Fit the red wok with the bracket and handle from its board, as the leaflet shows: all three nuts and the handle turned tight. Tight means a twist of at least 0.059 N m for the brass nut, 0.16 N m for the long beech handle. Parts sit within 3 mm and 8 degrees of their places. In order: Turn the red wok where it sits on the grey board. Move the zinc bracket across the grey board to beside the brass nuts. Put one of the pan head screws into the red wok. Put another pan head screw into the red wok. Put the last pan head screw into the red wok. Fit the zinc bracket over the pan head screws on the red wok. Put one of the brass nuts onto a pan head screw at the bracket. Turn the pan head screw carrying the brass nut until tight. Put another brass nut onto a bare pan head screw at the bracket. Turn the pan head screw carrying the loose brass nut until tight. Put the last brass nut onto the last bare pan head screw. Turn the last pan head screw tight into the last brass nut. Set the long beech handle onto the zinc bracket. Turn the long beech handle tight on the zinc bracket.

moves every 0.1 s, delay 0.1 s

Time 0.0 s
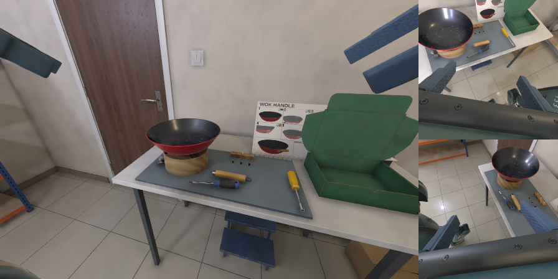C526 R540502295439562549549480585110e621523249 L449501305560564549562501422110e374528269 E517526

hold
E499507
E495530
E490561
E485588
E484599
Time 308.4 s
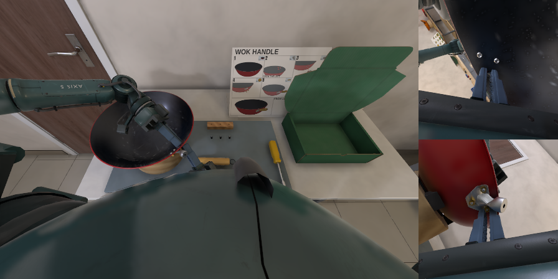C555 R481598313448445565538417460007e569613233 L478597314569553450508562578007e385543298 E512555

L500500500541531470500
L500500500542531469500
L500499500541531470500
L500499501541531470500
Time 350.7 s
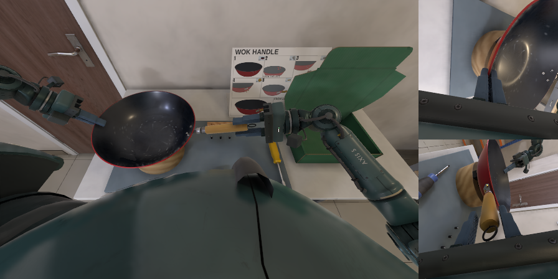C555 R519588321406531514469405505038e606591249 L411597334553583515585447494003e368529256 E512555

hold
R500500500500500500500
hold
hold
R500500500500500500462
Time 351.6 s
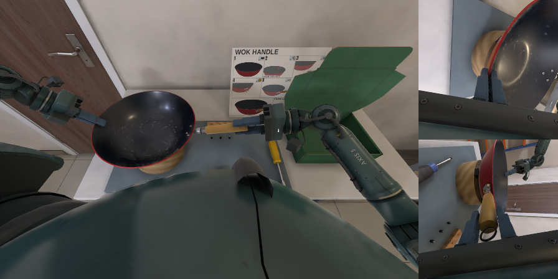C555 R519588321406531514468405495030e606591249 L411597334553583516585447494003e368529256 E512555

R500501500476508503500
R500501500456515506500
R500501501446518507500
R500501501444518507500
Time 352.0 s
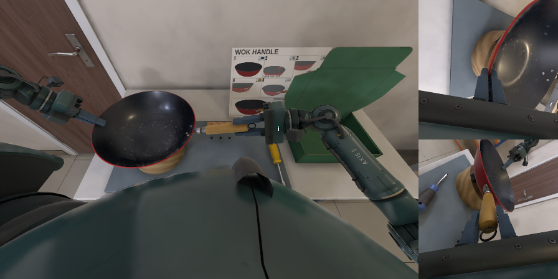C555 R519588321406531514477411540029e607590250 L411597334553583516585447494003e368529256 E512555

R500501500444518507500
R500501500443519507500
R500501500443519507500
R500501500443519507500
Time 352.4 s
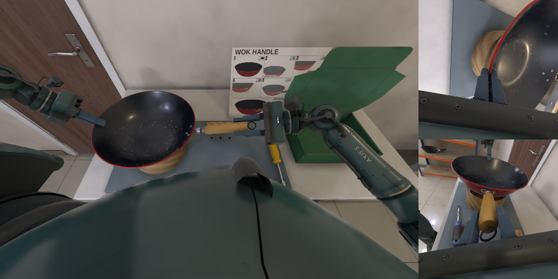C555 R519588321406531514504470595029e610587251 L411597334553583516585447494003e368529256 E512555

R500501500444518507500
R500501500444518507500
R500501500443519507500
R500500500443518507500
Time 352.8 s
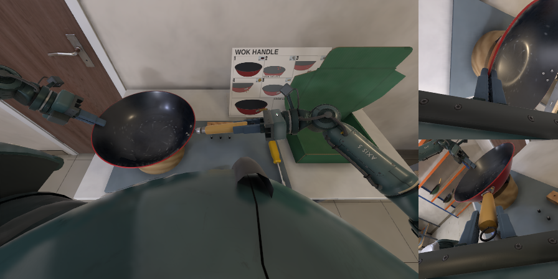C555 R519588321406531514529551581029e613583252 L411597334553583516585447494003e368529256 E512555

R500500500443518507500e508485506
R500500500443518507500
R500501500444518507500
R500501500443518507500
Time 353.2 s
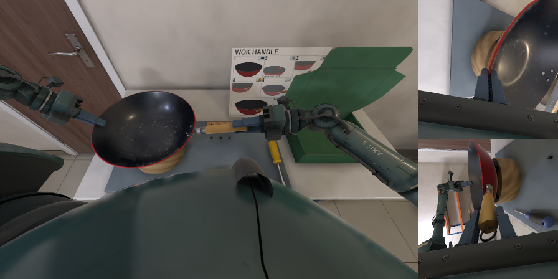C555 R519588321406531514532594507029e616577253 L411597334553583516585447494003e368529256 E512555

R500500500443518507500
R500500500444518507500
R500500500443518508500
R500500500443519508500
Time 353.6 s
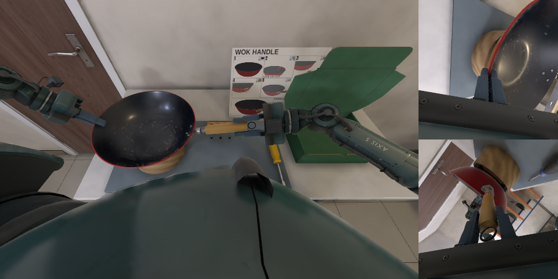C555 R519588321406532514512568428029e619572255 L411597334553583516585447494003e368529256 E512555

R500500500444518508500
R500500500444518508500
R500500500443519508500
R500500500444518508500
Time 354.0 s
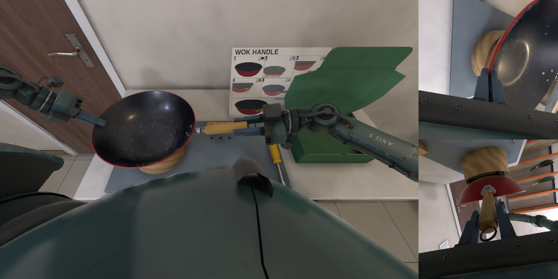C555 R519588321406532514483492402029e621566257 L411597334553583516585447494003e368529256 E512555

R500500500444518508500
R500500500447517507510
R500500501466511505509
R500500500
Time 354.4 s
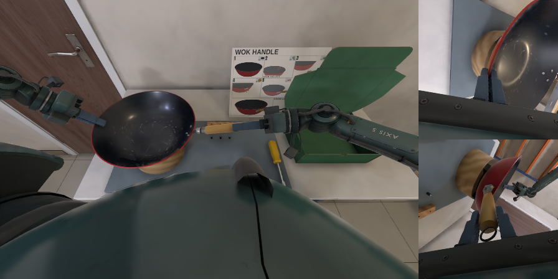C555 R519588321406532514466425443034e622559260 L411597334553583515585447494003e368529256 E512555

hold
R500500500504498499500
R500500500523492497500
R500500500544485494500
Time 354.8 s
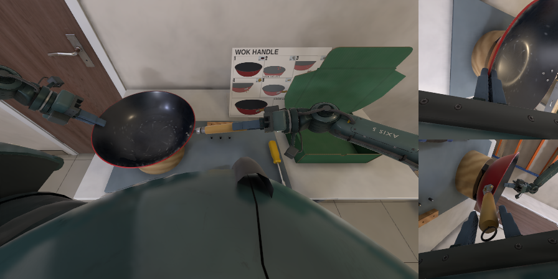C555 R519588321406532513467426442038e622558260 L411597334553583515585447494003e368529256 E512555

R500500500554482493500
R500500500556481493500
R500500500557481493500
R500500500557481493500
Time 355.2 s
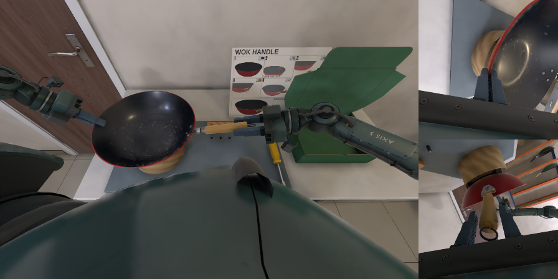C555 R519588321406531513485495401038e621564258 L411597334553583515585447494003e368529256 E512555

R500500500556482492500
R500501500555482492500
R500500500556481493500
R500500500556481493500
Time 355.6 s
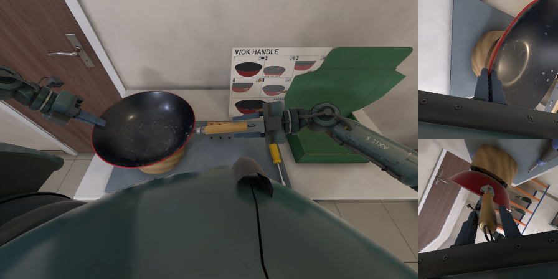C555 R519588321406532513514570430038e619571256 L411597334553583515585447494003e368529256 E512555

R500500500556481493500
R501500500555482493500
R501501500556482493500
R500500500557481492500
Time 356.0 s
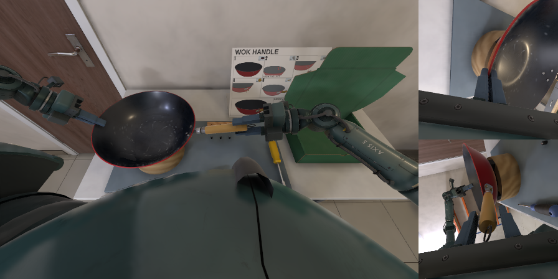C555 R519588321406531514533594510038e616577254 L411597334553583515585447494003e368529256 E512555

R500500500556481492500
R500500500557481493500
R500501500556481493500
R500500500556481492500
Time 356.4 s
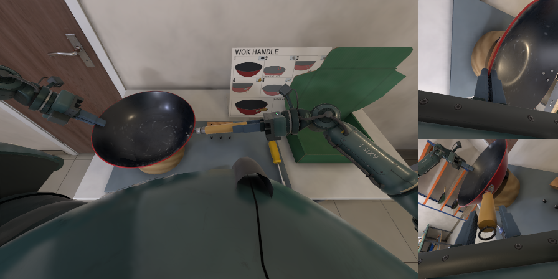C555 R519588321406531514528549583038e613582252 L411597334553583515585447494003e368529256 E512555

R500500500556481492500
R500500500557481493500
R500500500556481493500
R500500500556481492500
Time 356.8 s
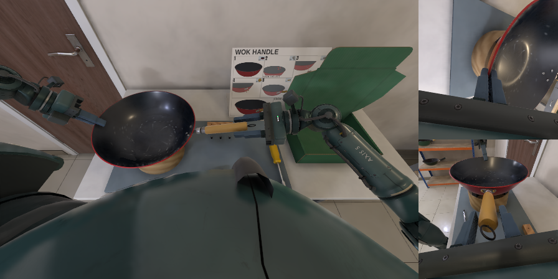C555 R519588321406531514503467594038e610586251 L411597334553583515585447494003e368529256 E512555

R500500500556481492500
R500500500556481493500
R500501500556481493500
R500501500552482493500
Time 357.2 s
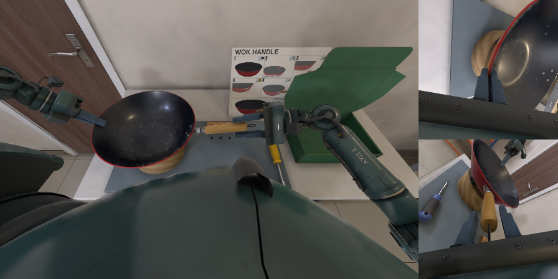C555 R519588321406531514476410537038e607590250 L411597334553583515585447494003e368529256 E512555

R500500500533489495500
R501500500512496498500
hold
R500500501
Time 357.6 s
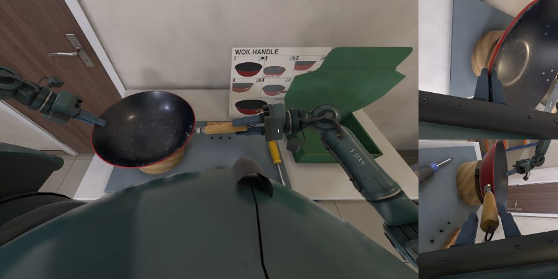C555 R519588321406532514468406496038e605592249 L411597334553583515585447494003e368529256 E512555

R500500501500500500462
R500500500
hold
hold
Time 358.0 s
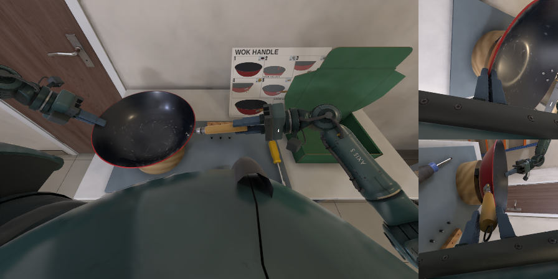C555 R519588321406531514468405495028e605592250 L411597334553583516585447494003e368529256 E512555

R500501500496501500500
R500501500477508503500
R500501500456515506500
R500501500445518507500
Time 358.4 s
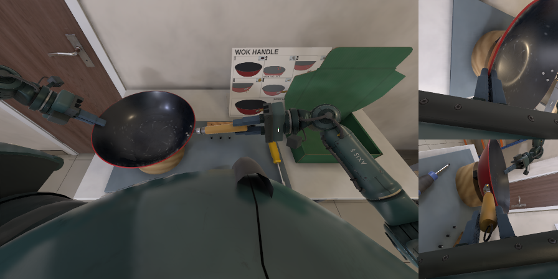C555 R519588321406531514472406519028e606591250 L411597334553583516585447494003e368529256 E512555

R500501500443519507500
R500501500444519507500
R500501500443519507500
R500501500443519507500
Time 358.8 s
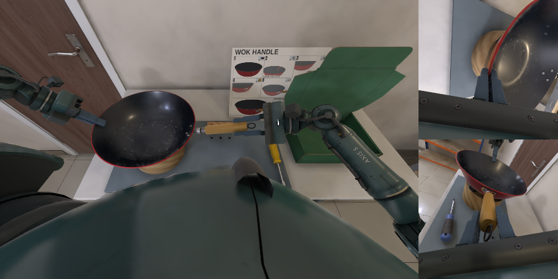C555 R519588321406531514497451587028e608588250 L411597334553583515585447494003e368529256 E512555

R500501500443519507500
R500501500443519507500
R500501500444518507500e510486505
R500500500443518507500
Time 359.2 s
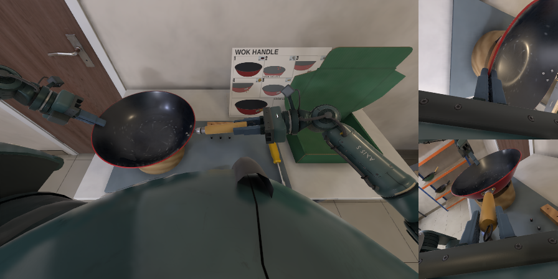C555 R519588321406531514524533591028e611585251 L411597334553583516585447494003e368529256 E512555

R500500500444518506500
R500500500443518507500
R500501500443518507500
R500501500444518507500
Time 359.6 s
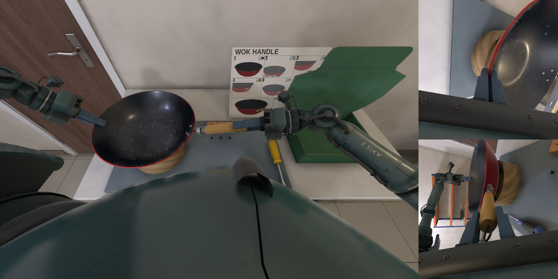C555 R519588321406531514534590528028e615579253 L411597334553583516585447494003e368529256 E512555

R500501500443518507500
R500500500443518507500
R500500500443518507500
R500500500444518507500
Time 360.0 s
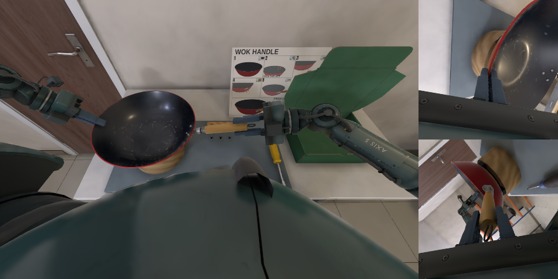C555 R519588321406531514518581444028e618573255 L411597334553583516585447494003e368529256 E512555

R500500500444518508500
R500500500444518508500
R500500500444518508500
R500500500443518508500
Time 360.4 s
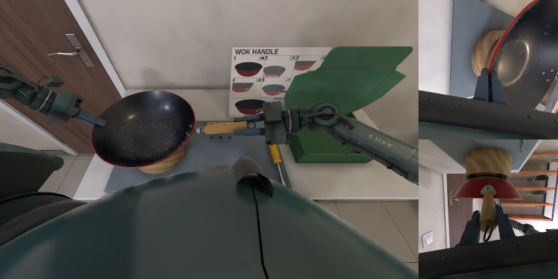C555 R519588321406532514490513401028e620567257 L411597334553583515585447494003e368529256 E512555

R500500500443518508500
R500500500444518508500
R500500500448517507511
R500500500467511505500
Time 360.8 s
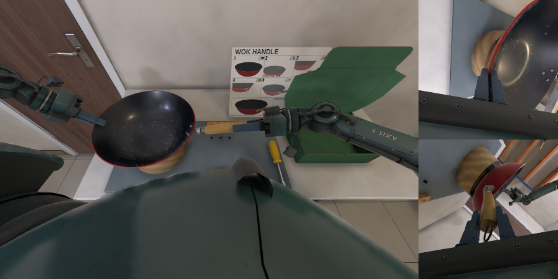C555 R519588321406532514468435431028e622560259 L411597334553583515585447494003e368529256 E512555

hold
hold
R500500500504498499500
R500500500523492497500
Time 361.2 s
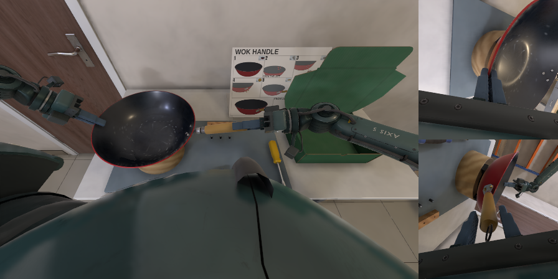C555 R519588321406532514466423447039e622558260 L411597334553583515585447494003e368529256 E512555

R500500500544485494500
R500500500554482493500
R500500500557481493500
R500500500556481493500
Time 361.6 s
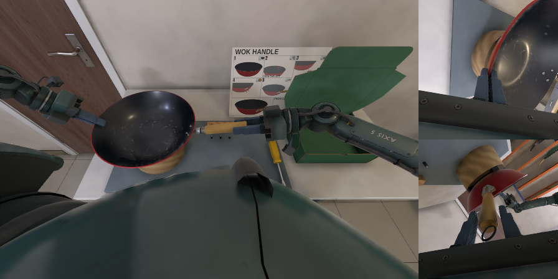C555 R519588321406531513478474406039e621562258 L411597334553583515585447494003e368529256 E512555

R500500500556481492500
R500500500557481492500
R500501500557481493500
R500501500556481493500
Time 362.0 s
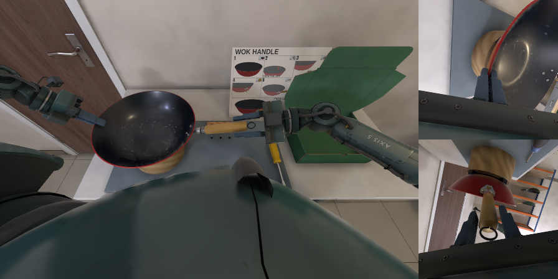C555 R519588321406532513507555417039e620569256 L411597334553583515585447494003e368529256 E512555

R500500500556482493500
R500500500555482493500
R501500500556481492500
R501500501556481492500
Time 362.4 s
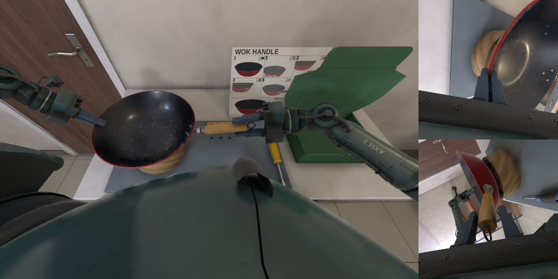C555 R519588321406531514530595488039e617575254 L411597334553583515585447494003e368529256 E512555

R500500500556481493500
R500501500556481493500
R500500500555481493500
R500500500556481493500
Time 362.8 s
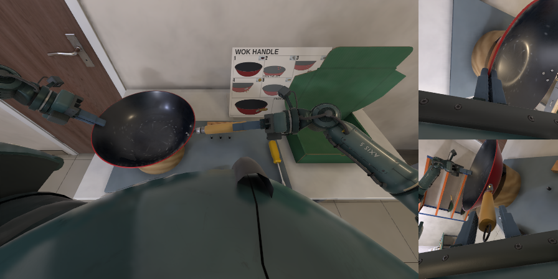C555 R519588321406532513532565569039e614580252 L411597334553583515585447494003e368529256 E512555

R500500500556482493500
R500500500557481493500
R500500500556481492500
R500500500556481492500
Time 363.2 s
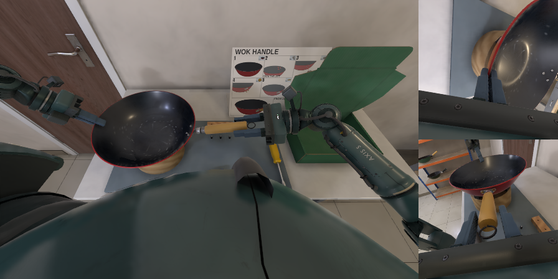C555 R519588321406531513510488599039e611585251 L411597334553583515585447494003e368529256 E512555

R500500500556481493500
R500501500556481493500
R500501500556481493500
R500500500557481492500
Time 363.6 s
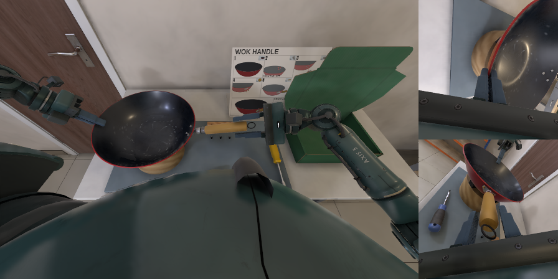C555 R519588321406531513481420556039e608589250 L411597334553583515585447494003e368529256 E512555

R500500500553483493500
R500500500533489496500
R500500500512495498500
hold
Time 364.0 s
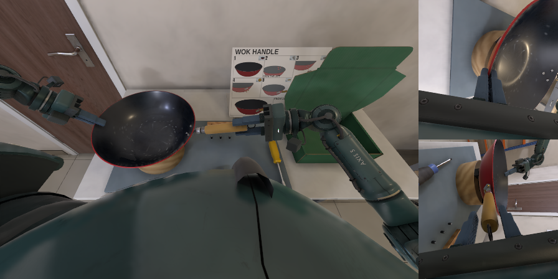C555 R519588321406531514468405496039e605592249 L411597334553583515585447494003e368529256 E512555

R500500500
R501500500500500500462
hold
R500500500
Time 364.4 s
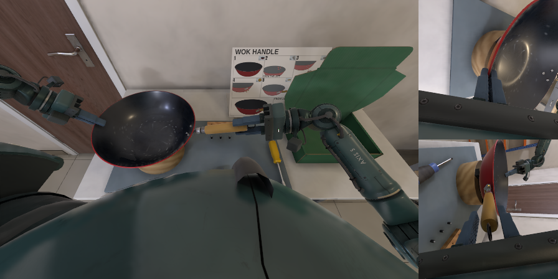C555 R519588321406532513468405495031e605592250 L411597334553583515585447494003e368529256 E512555

hold
R500501500496502500500
R500501500477508503500
R500501501456515506500
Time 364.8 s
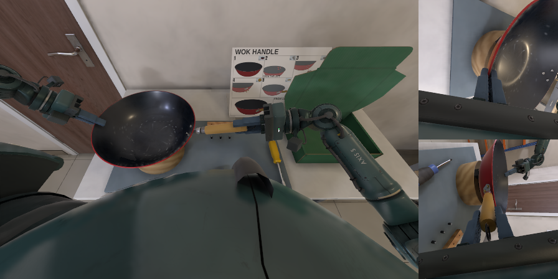C555 R519587321406531513469405502025e605591250 L411597334553583515585447494003e368529256 E512555

R500501501445519507500
R500501501443519507500
R500501501444519507500
R500501500444519506500
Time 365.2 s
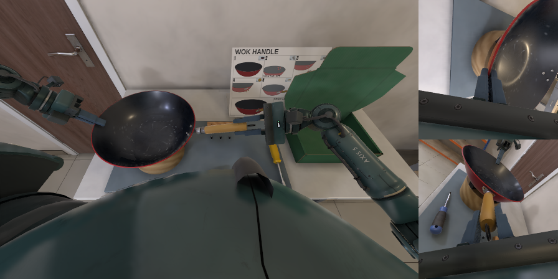C555 R519587321406531513489435575025e608589250 L411597334553583515585447494003e368529256 E512555

R500501500444519506500
R500501500444519506500
R500502500443519506500
R500502500443519507500
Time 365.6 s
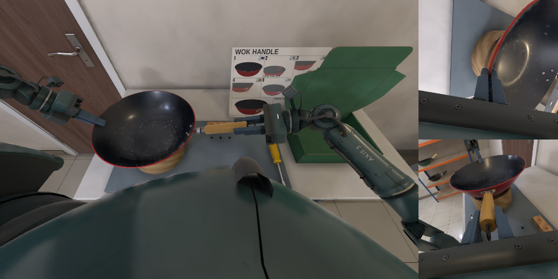C555 R519587321406531514518512598025e611586251 L411597334553583515585447494003e368529256 E512555

R500501500444518506500
R500501500443518506500
R500501500443518507500e508485505
R500501499443518507500
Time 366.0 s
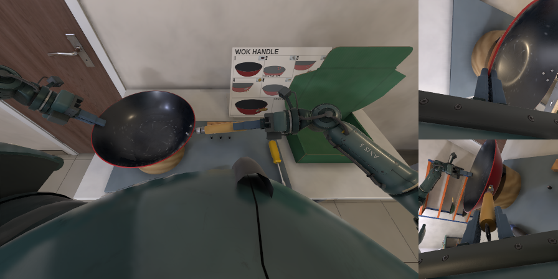C555 R519587321406531514534581549025e614581252 L411597334553583515585447494003e368529256 E512555

R499501500443518507500
R499501500444517507500
R499501500443518508500
R499500499444518508500
